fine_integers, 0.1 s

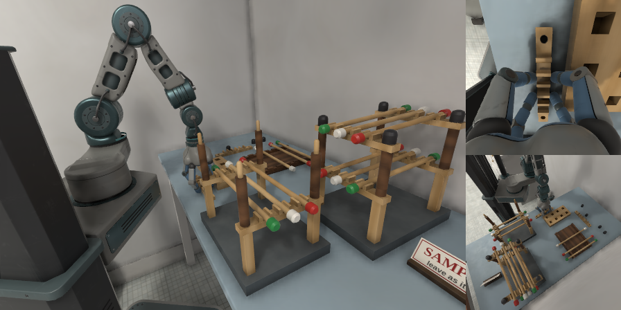R 326 -168 18, 0 0 -100, -17 -98 0, 40, tips 0 -29 158, 31 0 157, 0 30 157, -31 0 157. Base. Camera -411 -436 431, 91 17 -37, 15 -98 -10
32572,-16792,1817,-31259,2748,-13,4025,0,-2926,15753,3110,0,15709,0,2999,15741,-3120,0,15711,0,0,0

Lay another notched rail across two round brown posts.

32583,-16769,1779,-31276,2760,-17,3244,0,-2684,15704,2718,0,15710,0,2509,15742,-2723,0,15711,4,-1,3
